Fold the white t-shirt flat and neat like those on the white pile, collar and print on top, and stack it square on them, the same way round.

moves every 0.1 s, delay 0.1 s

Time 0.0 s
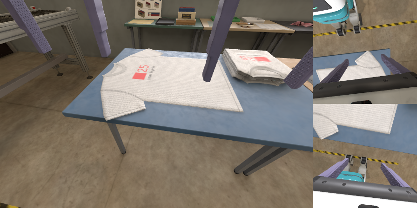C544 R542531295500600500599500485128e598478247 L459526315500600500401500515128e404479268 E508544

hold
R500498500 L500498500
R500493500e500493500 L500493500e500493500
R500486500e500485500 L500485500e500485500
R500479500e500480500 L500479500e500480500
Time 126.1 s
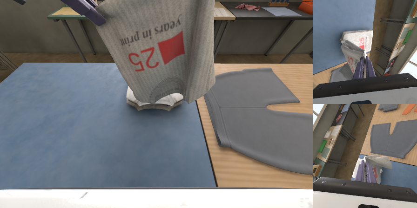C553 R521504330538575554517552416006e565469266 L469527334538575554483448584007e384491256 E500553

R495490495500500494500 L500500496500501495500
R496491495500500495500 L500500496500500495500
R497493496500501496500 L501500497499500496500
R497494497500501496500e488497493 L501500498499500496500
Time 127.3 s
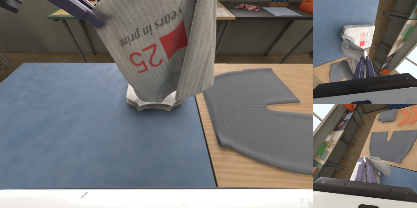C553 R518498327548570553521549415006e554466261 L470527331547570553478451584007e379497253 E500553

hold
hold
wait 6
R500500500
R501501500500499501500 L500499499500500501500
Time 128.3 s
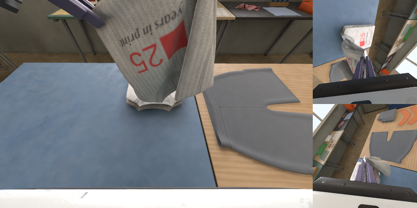C553 R518498327548570553521549416006e554466261 L470527331547570553478451584007e379497253 E500553

R502502500500499502500 L500498499500500502500
R504503499500500503500 L500497499500500503500
R505504498500500504500 L500496498500499504500
R505505499500499505500 L500496498500499505500
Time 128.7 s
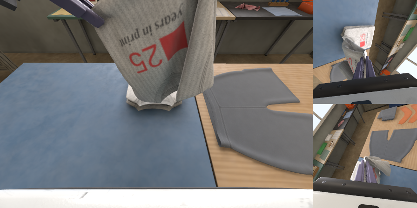C553 R519499327545572553520550416006e556466261 L470527331545572553480450584007e379495253 E500553

R506506499500499506500 L501495498500499506500e510485500
R507507499499499507500 L501495497500499507500
R507507499499499508500 L501494497500499508500
R507508499500499508500 L502493497500499508500
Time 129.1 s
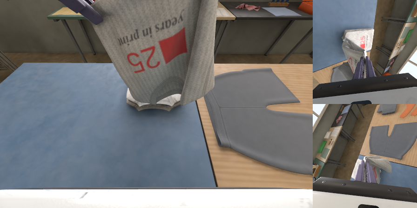C553 R522502326538575553517551416006e564466262 L470525330538576554483449584007e383490253 E500553

R507509499500499508500 L502493497499499508500
R507509499499499509500 L502493497499499509500
R507509499499499509500 L502493497500499509500
R507509499500499509500 L502493497500499509500
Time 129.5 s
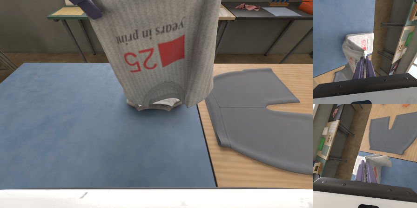C553 R525506326527580554511553416006e575467262 L471522329527580553489448584007e390483254 E500553

R507509499500499509500 L502493497500499509500
R507510499499499508500 L503493497500499509500
R506510499499499508500 L503493497499499508500
R505509499499499508500 L503492498499499508500
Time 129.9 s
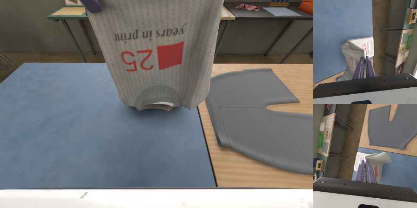C553 R528510325516583554505554416006e586470262 L472519327515583554495446584007e397477255 E500553

R504508499499499508500 L503493498500499508500
R504508499500499508500 L504494498500499507500
R503507500500499507500 L503495498500499506500
R503507500500499506500 L502495498500499506500
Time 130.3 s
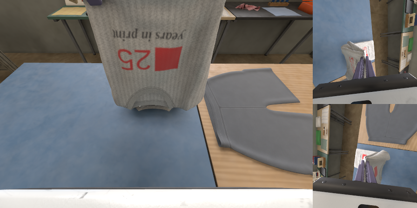C553 R530514325505584553500554416006e595474262 L473516326505585553500447585007e405472255 E500553

R502506500499499504500 L502496499500499505500
R502504500499500504500 L502497499500500504500
R501503500e506502496 L501498500500500503500
R501502500500500502500 L501498500
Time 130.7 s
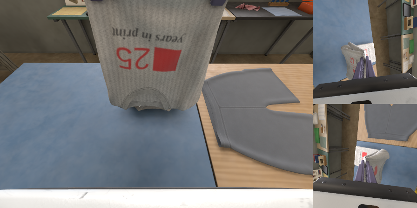C553 R531516325498585553497553415006e600477262 L474514326498585553503447585007e410470256 E500553

L500499499500500501500
hold
L500500500
hold
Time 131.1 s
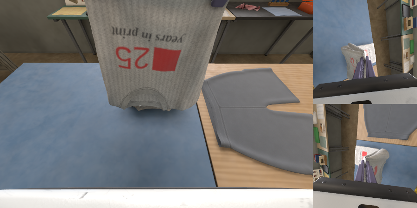C553 R531517325496585553496553415006e601478261 L474514326496585553504447585007e411469256 E500553

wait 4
R500500501500500499500 L499503502500500499500
R500501503500500497500 L499506503500500497500
R499502505500500496500 L499508504500500496500
R499502505500500497500 L499509505500500497500
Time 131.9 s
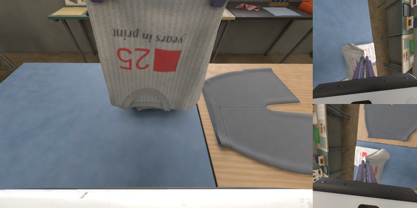C553 R531517326499585553498553415006e600477261 L474515327498585553502447585007e410470256 E500553

R500503505500500497500 L500510505500500497500
R500503505500500496500 L500511505500500496500
R499505506501500496500 L499511506500500496500e493504501
R499507506501500497500 L499512506500501497500e495504501
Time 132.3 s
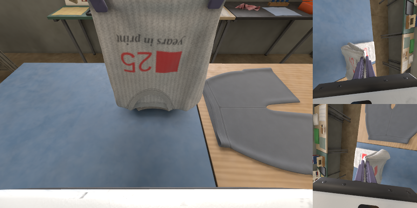C553 R531518328503585553500553415006e597476263 L474520329503585553499447585007e407472258 E500553

R500509506500500498500 L500513506500501498500
R499510506500500498500 L500515506500500498500
R499513506 L499516506
R499514505500500499500 L499516506500500499500
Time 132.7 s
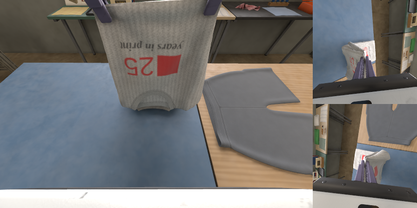C553 R531523331506585553502553415006e595476265 L474526332506585553498447585007e405474259 E500553

R500511508 L499513507
R500509511 L500509510
R500507515 L500506515501500500500
R500506518501500500500 L500506518
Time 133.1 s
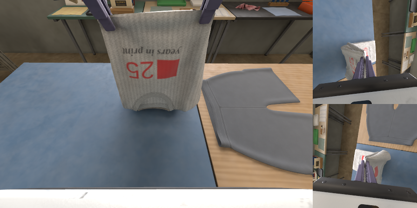C553 R530527335507585553503553415006e594478268 L474531336506585553498447585007e405476261 E500553

R500506520 L499506520501500500500
R499505521501500500500e495502507 L499506521
R499506521502499500500e495502507 L500506520502499500500
R500508520e496504507 L500508519
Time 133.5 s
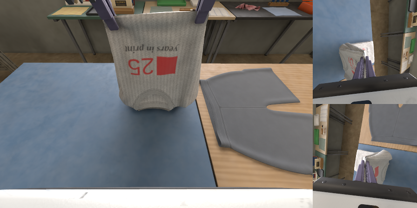C553 R530530344507584554503554416006e592480272 L473534345506584554498447584007e407478266 E500553

R500510519 L500509518
R500511519 L500511519
R499512519 L499512519
R500513519501499500500 L499513518501500500500
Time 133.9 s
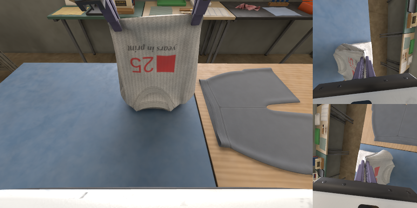C553 R530535353506584554503554416006e590482275 L473539353506584554497446584007e409479271 E500553

R500513519 L500513518
R500514519 L500513518501499500500
R500515518501500501500 L500514518
R500515518 L499515517
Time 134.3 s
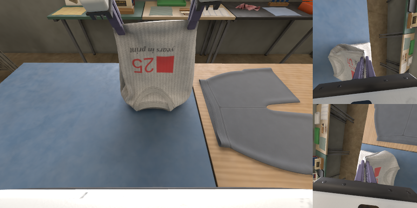C553 R530541361506583555504555416006e588486280 L473545361505583555496445583007e411482276 E500553

R500515518502499500500 L500515516501500500500
R499516517 L499515517
R500516517 L500516517501499500500e507505509
R500517517 L500517516e508505508
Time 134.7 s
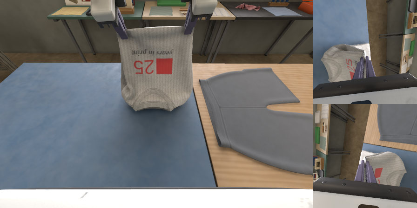C553 R530548369505583556504556417006e587490284 L473552368505583556496445583007e414486281 E500553

R500518517501499501500 L500517515501500500500
R500518516 L499517515501500500500
R500517516 L500517515
R499518515 L500517514501499501500
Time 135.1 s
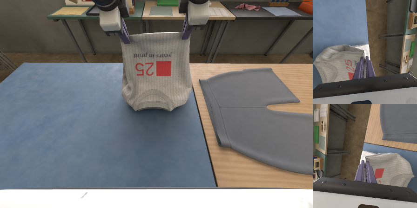C553 R530556376504582557505557418006e585495288 L473559375504583556496444583007e417489285 E500553

R500518515 L499517514
R500518515501499500500 L500517514
R500518514 L500517514501500500500
R500518513501499501500 L499517513
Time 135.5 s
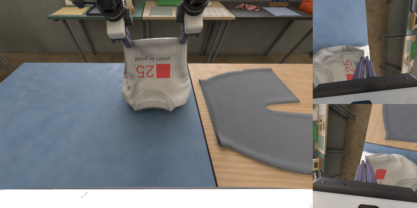C553 R530564383504582557505557418006e582500292 L473567381503582557495443582007e420494289 E500553

R500517513e495509506 L500517511501499500500
R499517513e494508506 L500516511e505513509
R500517513501499501500 L499516511501499501500e502517510
R500517512 L499516511
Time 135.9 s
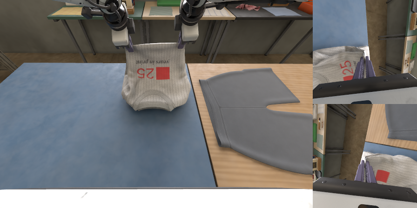C553 R530572388502582558505557418006e580505295 L473574387502582558495443582007e423499293 E500553

R500517511 L500516511
R500516511501500500500 L500515510501500501500
R500515511501499501500 L500515510501499501500
R500514510501499501500 L500513509
